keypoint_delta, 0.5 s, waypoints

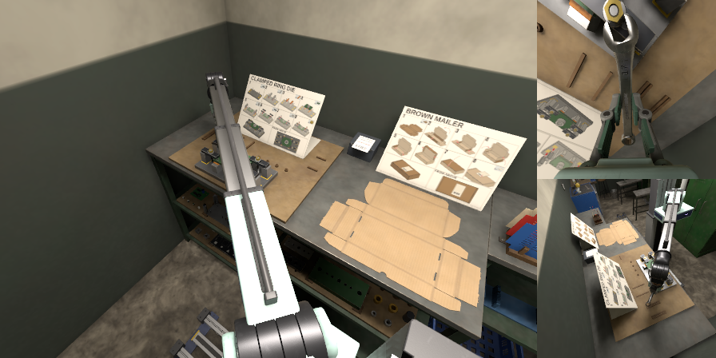R -225 670 1051, 0 100 0, -100 0 -7, 17. Base. Camera 792, 0 70 72, 100 0 0

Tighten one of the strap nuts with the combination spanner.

R505499486491501499508501500 B500500500
